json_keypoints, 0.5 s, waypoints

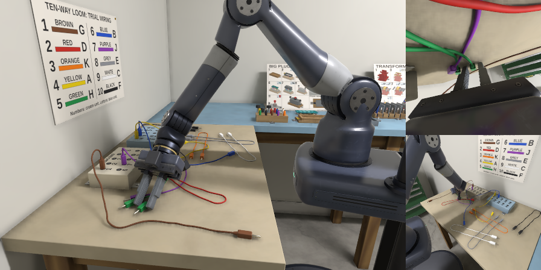R 498 342 16, 3 76 -65, -100 5 1, 24. Base. Camera 193 771 349, 33 -89 -32, -94 -35 -1
{"arm": {"points": [494.8, 250.8, 93.7, 519.9, 340.9, 15.4, 476.2, 343.0, 16.0]}, "base": [0.0, 0.0, 0.000]}

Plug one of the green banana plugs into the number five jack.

{"arm": {"points": [494.3, 251.1, 94.2, 507.6, 341.8, 16.1, 487.6, 342.8, 16.4]}, "base": [0.5, -0.3, 0.000]}
